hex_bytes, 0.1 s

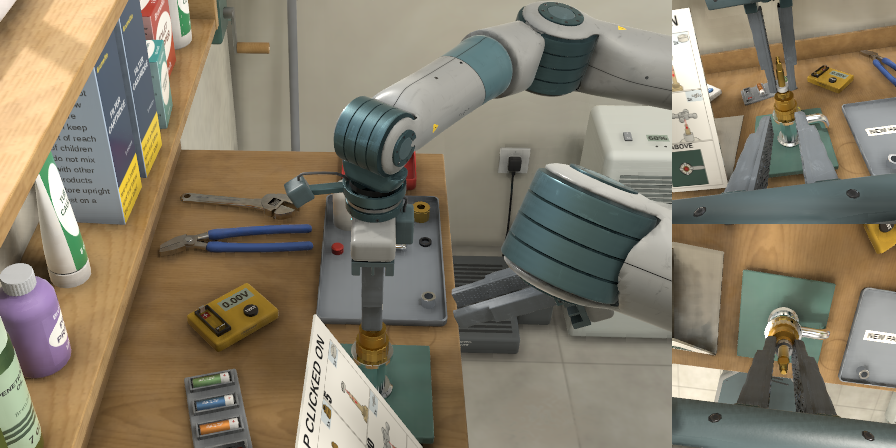R 37 780 800, 0 100 1, 5 -1 100, 19. L 149 765 794, -91 42 4, 4 0 100, 26. Base. Camera 1775, -1 62 78, 100 1 0

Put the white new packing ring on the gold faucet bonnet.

800800800800800800FFF800800800800800800CB7800800800
